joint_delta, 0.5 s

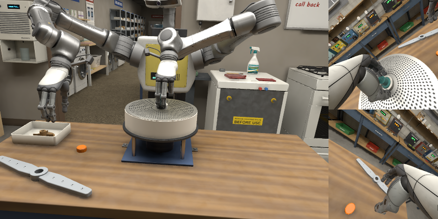R joints 111 77 -114 99 -98 48 -123, 652 -322 976, -1 0 -100, 99 -13 -2, 66, tips 12 10 135, 26 92 136, 7 93 136, -11 43 71. L joints 109 47 -95 132 65 -77 113, 552 7 1002, 0 0 -100, -100 0 0, 42, tips 14 -20 134, 25 -78 136, 7 -78 136, -11 -47 60. Torso joints 631. Base. Camera 1382 57 1245, -95 -5 -31, -6 100 4

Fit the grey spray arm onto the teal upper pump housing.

R395344499280495460563501t500500500i500500500m500500500r500500500 L545551543495586496435517t499507500i500491500m500490500r500503510 B500500500
